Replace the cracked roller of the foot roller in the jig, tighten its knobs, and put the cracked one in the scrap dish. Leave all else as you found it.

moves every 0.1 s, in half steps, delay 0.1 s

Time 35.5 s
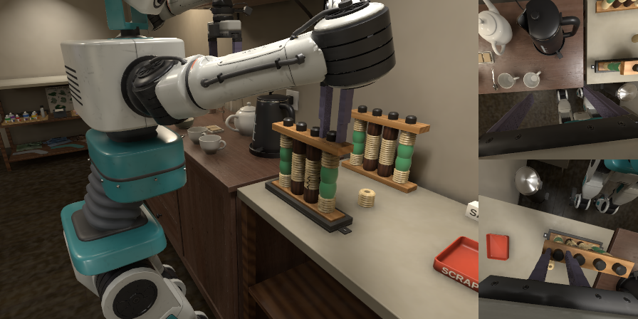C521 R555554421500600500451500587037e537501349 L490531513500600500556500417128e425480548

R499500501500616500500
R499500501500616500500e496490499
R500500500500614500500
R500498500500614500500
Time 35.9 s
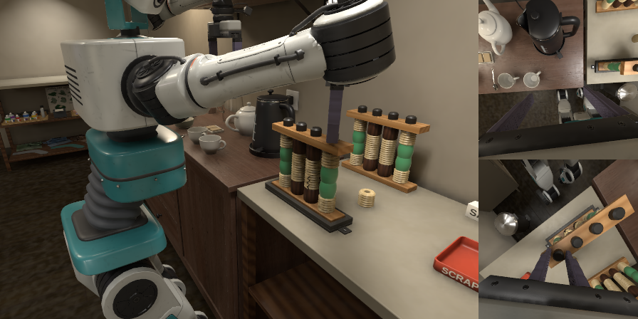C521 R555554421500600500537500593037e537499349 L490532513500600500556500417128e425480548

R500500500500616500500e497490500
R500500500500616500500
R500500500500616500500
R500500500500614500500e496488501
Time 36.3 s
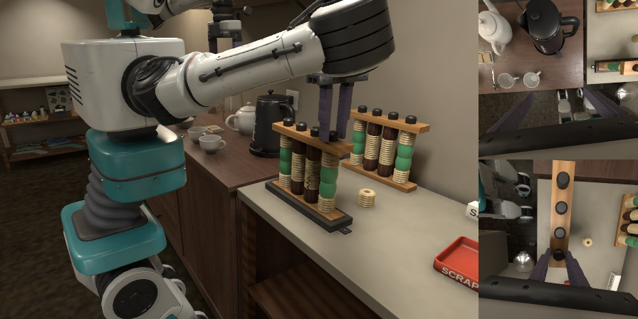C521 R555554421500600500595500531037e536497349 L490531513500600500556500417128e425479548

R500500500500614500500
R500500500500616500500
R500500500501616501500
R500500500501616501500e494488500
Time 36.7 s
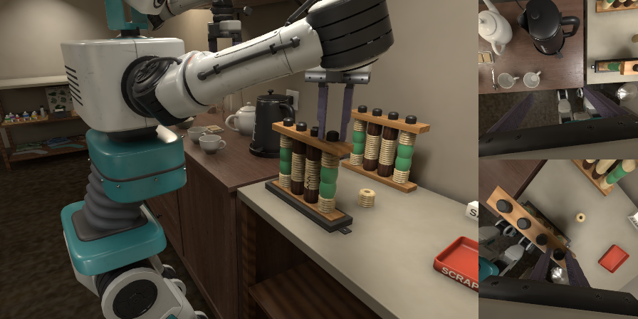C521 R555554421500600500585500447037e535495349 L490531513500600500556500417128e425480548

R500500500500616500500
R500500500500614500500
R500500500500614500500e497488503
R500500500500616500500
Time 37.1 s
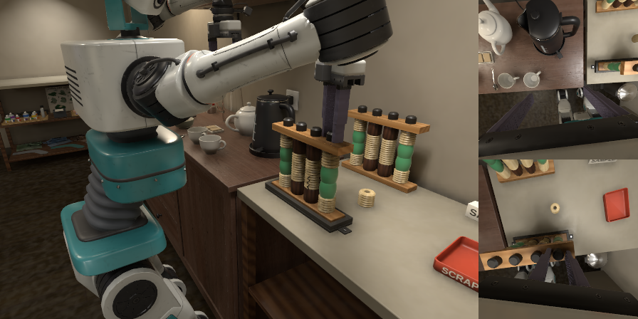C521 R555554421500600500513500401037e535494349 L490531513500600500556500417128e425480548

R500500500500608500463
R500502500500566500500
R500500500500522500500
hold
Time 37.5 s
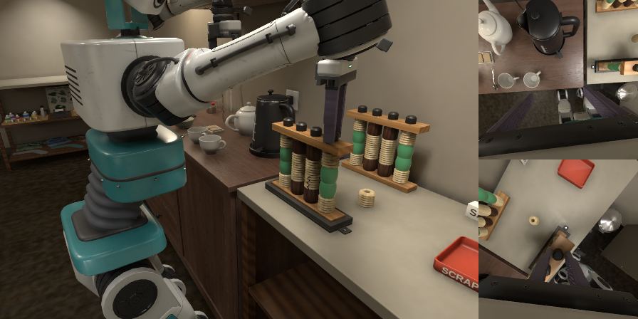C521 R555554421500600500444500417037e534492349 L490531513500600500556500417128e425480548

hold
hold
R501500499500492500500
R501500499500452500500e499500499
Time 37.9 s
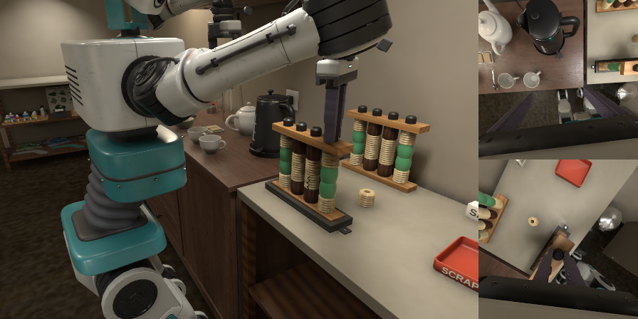C521 R555554421500600500443500418027e534492349 L490531513500600500556500417128e425480548

R500500500500408500500
R500500500500388500500
R500500500500384500500e503508497
R500500500500384500500
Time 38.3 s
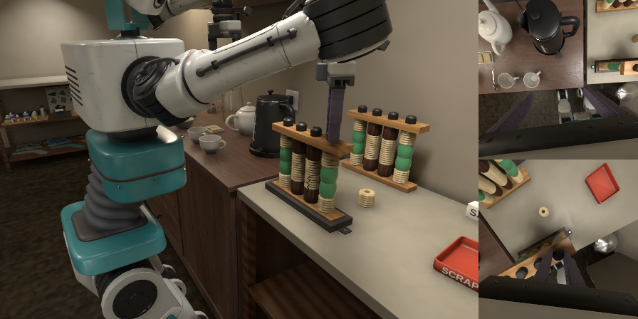C521 R555554421500600500497500400027e535493349 L490531513500600500556500417128e425480548

R500500500500386500500
R500500500500386500500e501506499
R500500500500384500500
R500500500500384500500
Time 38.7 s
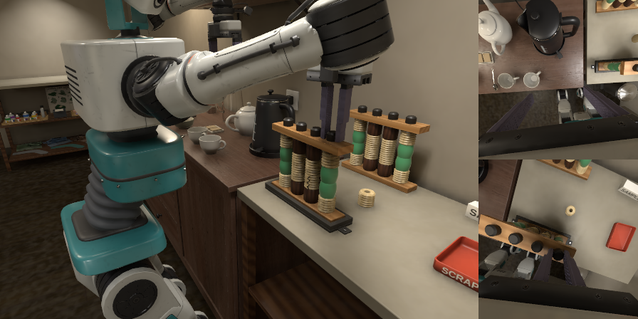C521 R555554421500600500575500434027e535495349 L490531513500600500556500417128e425480548

R499500501499384501500e504508501
R499500501500384500500
R499500501500384500500
R499500501500384500500e501504501
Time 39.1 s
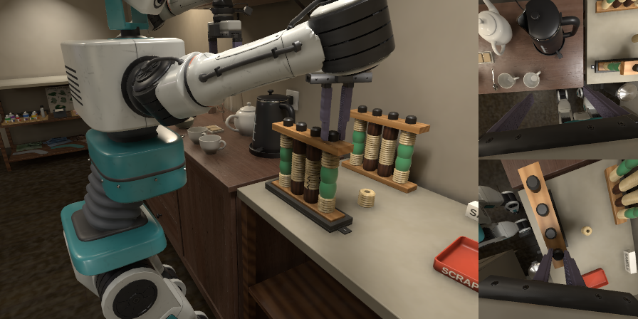C521 R555554421500600500599500516027e536497349 L490531513500600500556500417128e425480548

R499500501500384500500
R499500501500384500500
R499500501499384501500e504504504
R497500500499386501500
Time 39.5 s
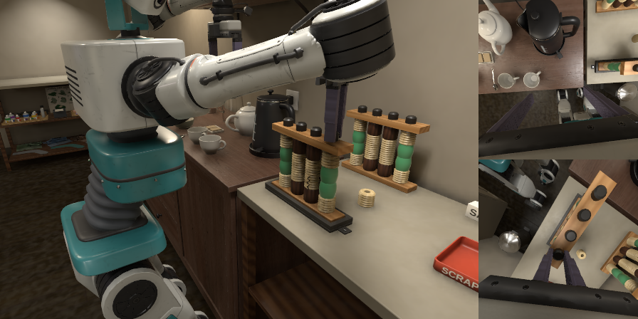C521 R555554421500600500550500586027e537499349 L490531513500600500556500417128e425480548

R497500500500386500500
R497500500500384500500e501504501
R497500500499384501500
R497500500499384501500
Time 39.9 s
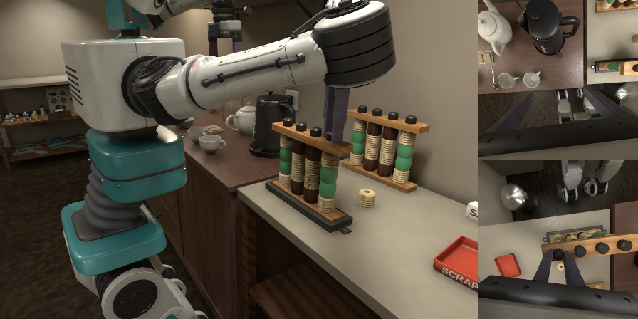C521 R555554421500600500466500594027e537500349 L490531513500600500556500417128e425480548

R499500499499392501500e503504503
R499500499499432501500
hold
hold
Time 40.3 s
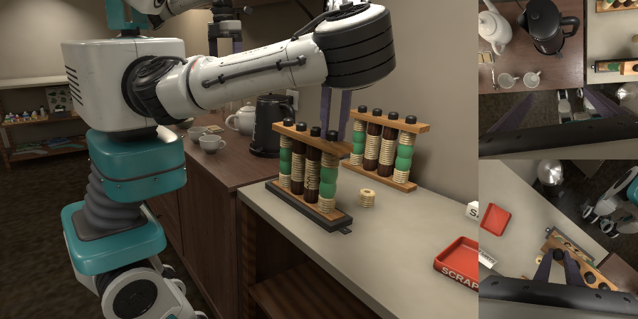C521 R555554421500600500412500548027e538501349 L490531513500600500556500417128e425480548

hold
R499500499500500500510
hold
hold
hold
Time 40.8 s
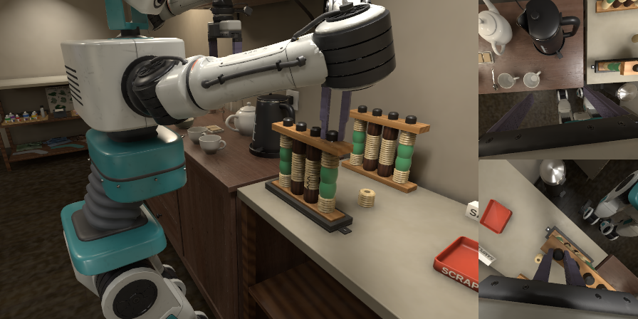C521 R555554421500600501411500546027e538501349 L490531513500600500556500417128e425480548

hold
hold
R500500500500526500500
R500500500500574500500
R500500500500606500500e497492500
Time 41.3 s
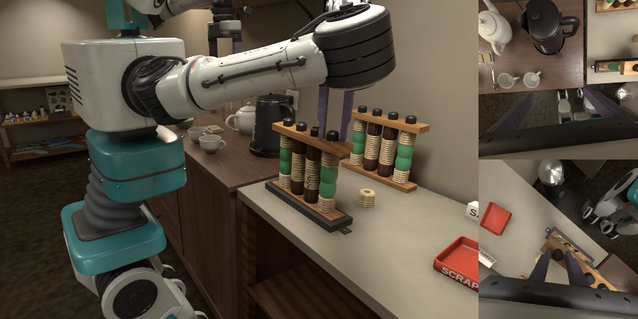C521 R555554421500600500415500553037e538501349 L490531513500600500556500417128e425480548

R500500500500614500500
R500498500500614500500
R500500500500614500500e497490500
R500500500500616500500
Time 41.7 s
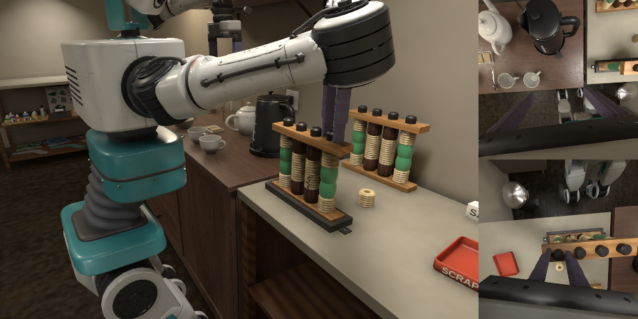C521 R555554421500600500482500598037e537500349 L490531513500600500556500417128e425480548

R500500500500616500500
R500500500499616501500e497490500
R500500500499616501500
R500500500500614500500
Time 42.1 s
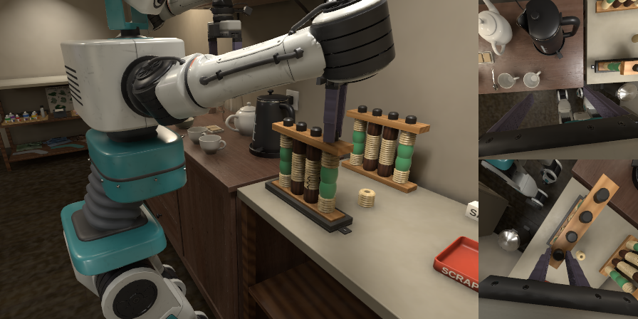C521 R555554421500600500565500576037e537498349 L490531513500600500556500417128e425480548

R500500500500614500500e496490499
R500500500500616500500
R500500500500616500500
R500500500500616500500e496490499
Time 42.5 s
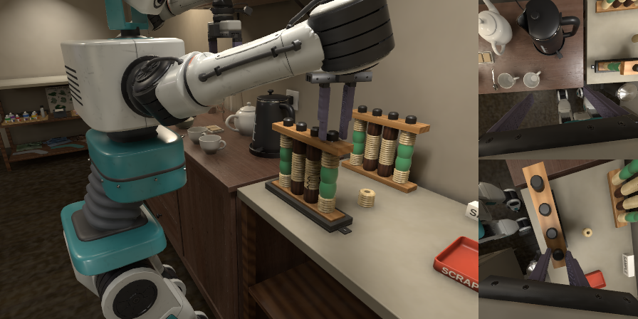C521 R555553421500600500600500499037e536496349 L490531513500600500556500417128e425480548

R500500500500616500500
R500500500500614500500
R500500500500614500500e496490501
R500500500500616500500
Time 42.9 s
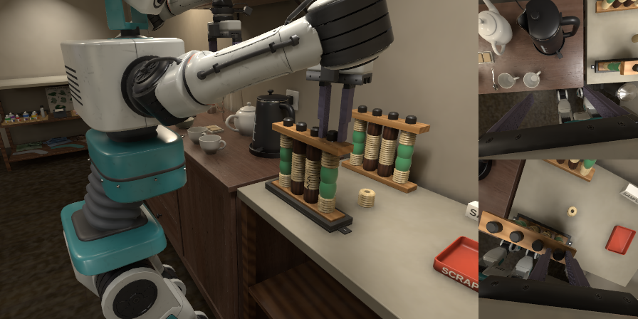C521 R555554421500600500563500422037e535495349 L490531513500600500556500417128e425480548

R500500500500616500500
R500500500500614500500e496488501
R500500500500614500500
R500498500501590501463
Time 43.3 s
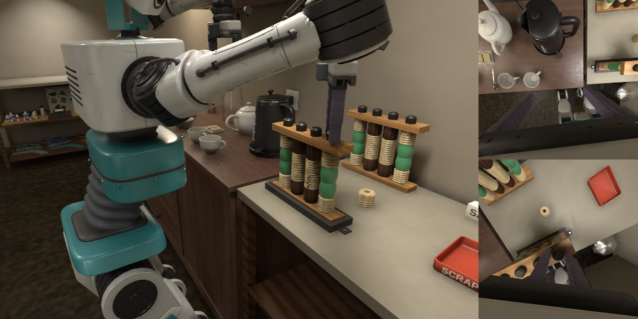C521 R555554421500600500480500402037e534492349 L490531513500600500556500417128e425480548

R500500500501544501500
hold
hold
hold
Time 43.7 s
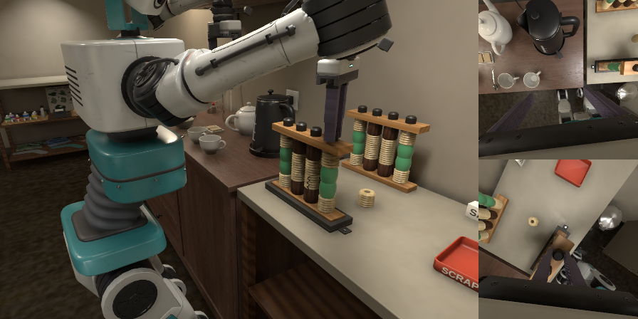C521 R555554421500600500442500418027e534492349 L490531513500600500556500417128e425480548

hold
R500500500500472500500
R500500500500426500500e501500501
R499500499500396500500
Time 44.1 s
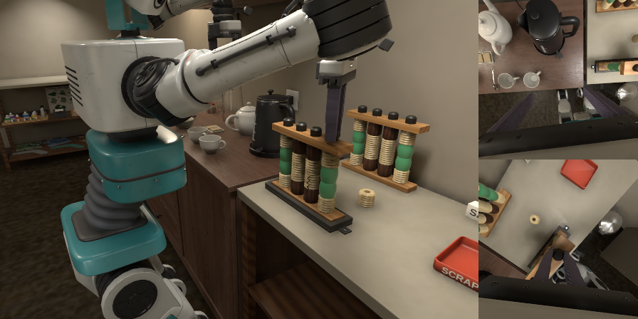C521 R555554421500600500457500410027e534492349 L490531513500600500556500417128e425480548

R500500500500386500500
R500500500500384500500e503508500
R500500500500386500500
R500500500500386500500
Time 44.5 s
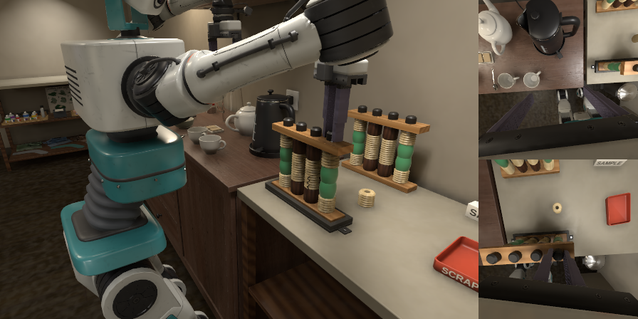C521 R555553421500600500540500408027e535494349 L490532513500600500556500417128e425480548

R500500500500384500500e503508497
R500500500500384500500
R500500500500384500500
R500500500501384501500e501506499
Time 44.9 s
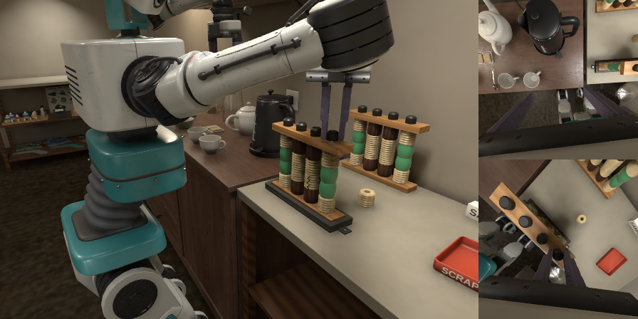C521 R555553421500600500596500472027e536496349 L490531513500600500556500417128e425480548

R500500500501384501500
R499500499500386500500
R500500500500386500500e501508499
R499500501501384501500
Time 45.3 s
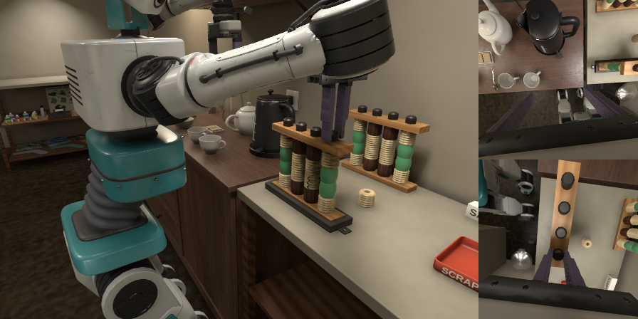C521 R555553421500600500583500556027e536498349 L490531513500600500556500417128e425480548

R499500501500384500500
R499500499500384500500e501502501
R499500499500384500500
R499500499500384500500
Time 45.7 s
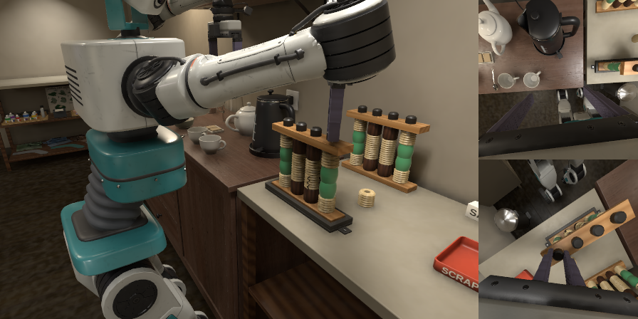C521 R555553421500600500509500600027e537499349 L490531513500600500556500417128e425480548

R500500500499384501500
R500500500499386501500e503502503
R499500499500386500500
R500498500500410500500
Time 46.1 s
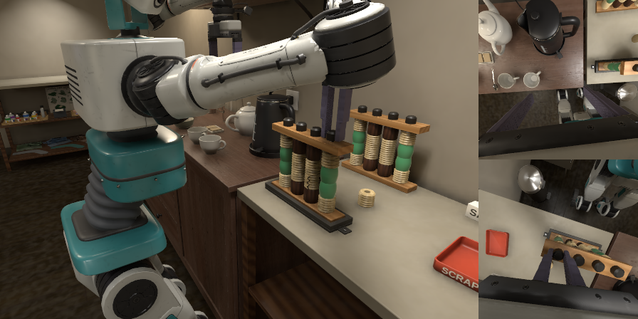C521 R555553421500600500429500571027e537501349 L490531513500600500556500417128e425479548

R500496500500456500500
hold
R500498500500500500500
hold
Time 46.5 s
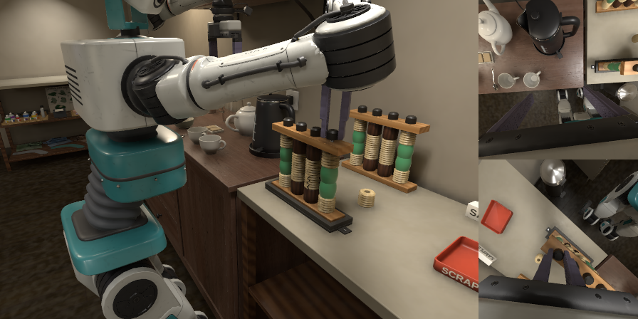C521 R555553421500600500411500546027e538501349 L490531513500600500556500417128e425479548

hold
R499490501
R500478500
R504466499
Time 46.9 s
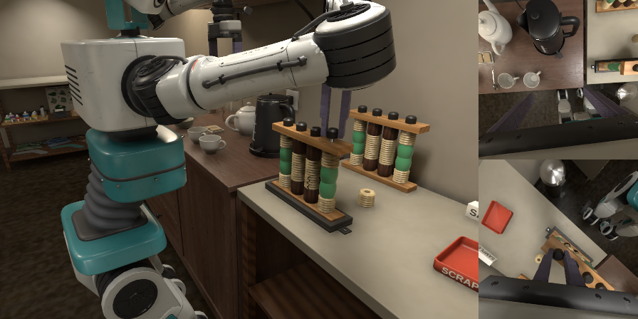C521 R555551421500600500411500546027e538501350 L490531513500600500556500417128e425479548

R511462497500504500500
R530472496500524500500e498482510
R548486495500552500500
R565496493500582500500
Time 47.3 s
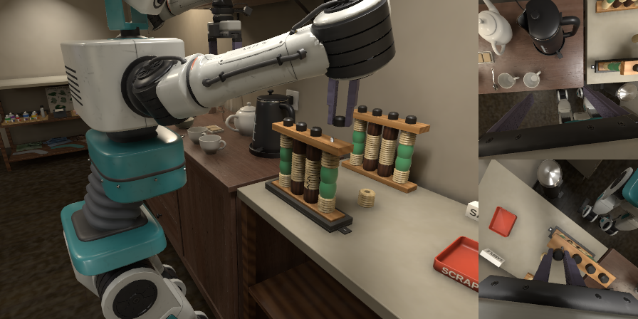C521 R559545420500600500418500558027e538498351 L490532513500600500556500417128e425480548

R577504490499604499500
R575520491499614499500e507496516
R569536491499616499500e505496514
R561550491500616497500
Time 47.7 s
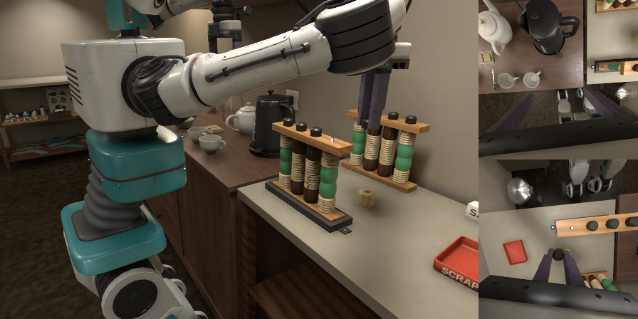C521 R575547419499600500484500599027e539497355 L490531513500600500556500417128e425480548

R550564494500616497500
R541574494499616499500
R535578496500616500500e508516509
R533580496501616499500
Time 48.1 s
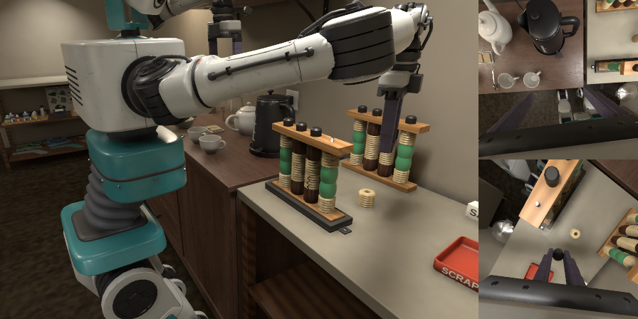C521 R586562417499600500567501574027e541501357 L490531513500600500556500417128e425480548

R533580496500618497500
R531582495500618500500e511520517
R531582498500612500500
R528580498500592500500
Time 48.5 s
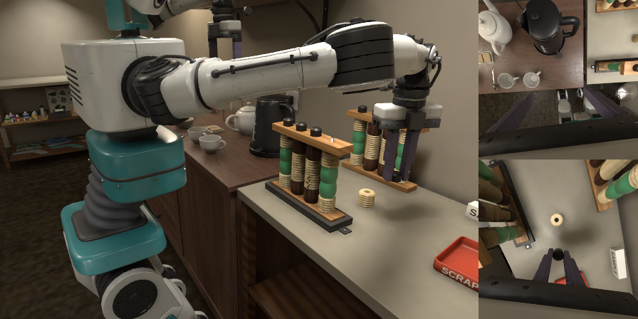C521 R593580416499600500600501495027e543505360 L490532513500600500556500417128e425480548

R524580496499566499500
R517578497500534497500
R507572499501510499500
R503556500
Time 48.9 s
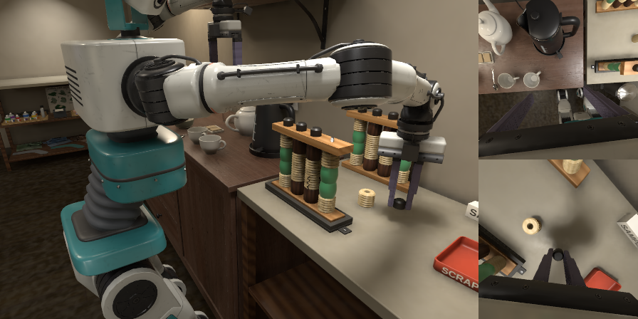C521 R598598416500600500589500455027e546512365 L490531513500600500556500417128e425480548

R500538500
R499524501e501504504
R500516500e500500503
hold
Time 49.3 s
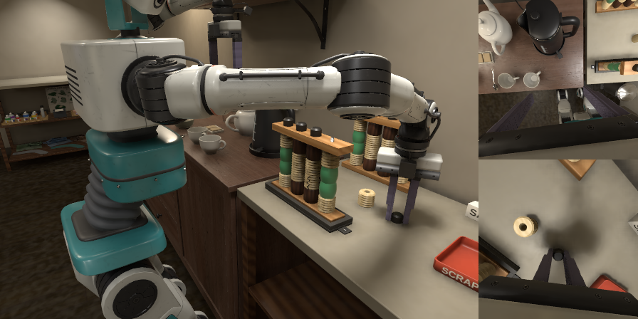C521 R598606416500600500589500455027e546516366 L490531513500600500556500417128e425480548

R500502500
hold
hold
R500500500500500500516
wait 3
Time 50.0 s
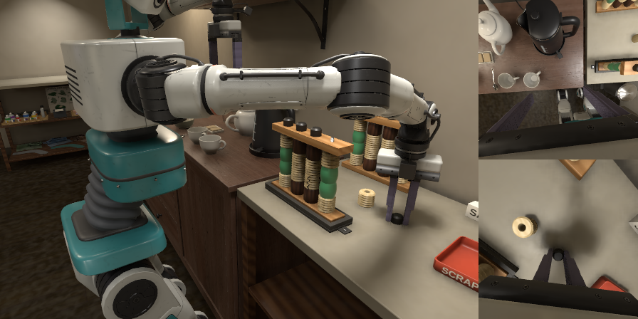C521 R598606416500600500589500455027e546516366 L490531513500600500556500417128e425480548

hold
hold
hold
R499490499
R499476499
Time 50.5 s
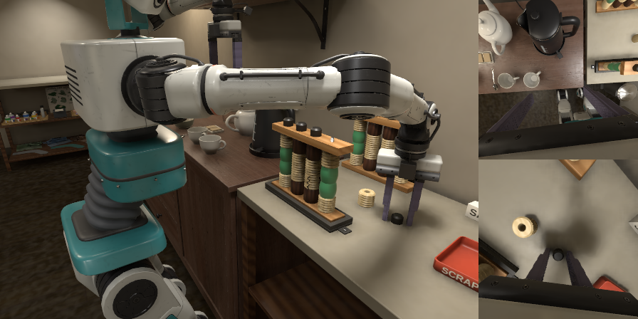C521 R598606416500600500589500455043e546516366 L490531513500600500556500417128e425480548

R499452501
R496432504500504500500
R486416505500522500500
R477406508499544501500e489456486
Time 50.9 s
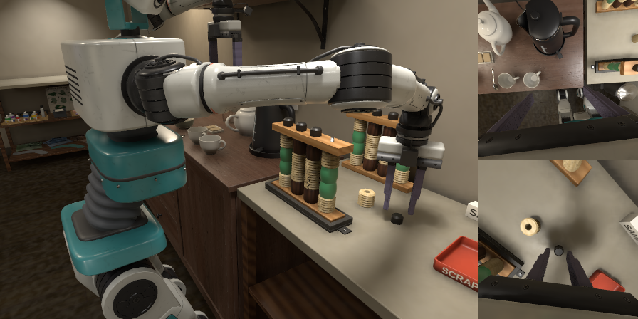C521 R597596416500600500589500454043e545512364 L490531513500600500556500417128e425480548

R469402511499570501500e489454488
R462406515499590501500e486454488
R460408513500600500500
R459406515500602500500
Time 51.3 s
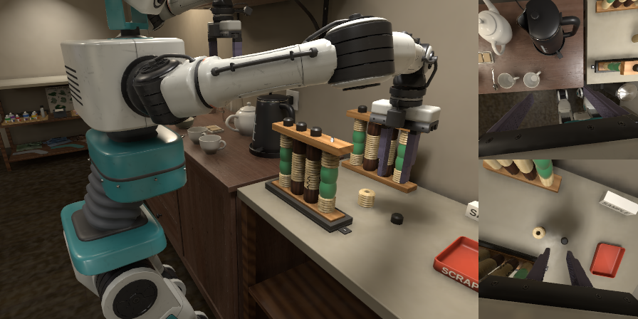C521 R591575418500600500556500417043e543503360 L490531513500600500556500417128e425480548

R457408513500602503500
R456410515500602503500e487456504
R446418519500602503500e483452503
R433432523500602500500
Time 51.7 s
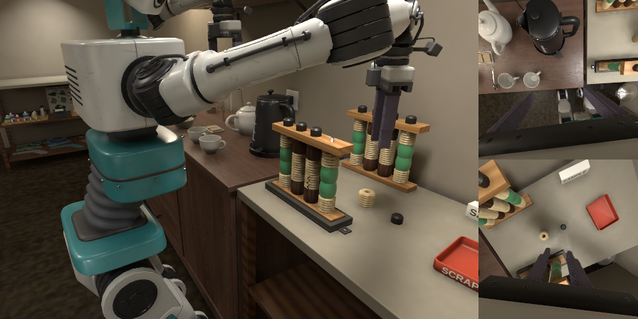C521 R581555422500600500482500402043e540494359 L490531513500600500556500417128e425480548

R420458527500600500500
R413482531500596503500
R412498532500580503500e489476500
R413504531500558500500
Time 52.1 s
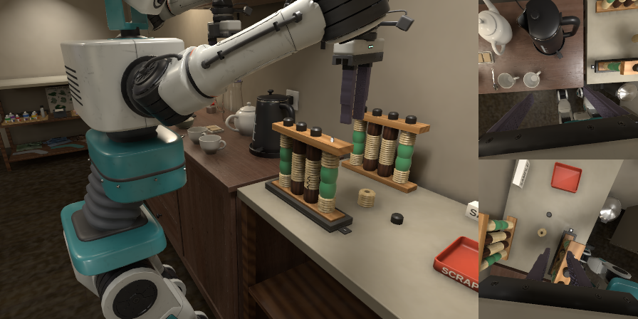C521 R564544427500600500419500441043e536487358 L490531513500600500556500417128e425480548

R432512524500532500500
R454522516501512501500
R476532509
R490536504
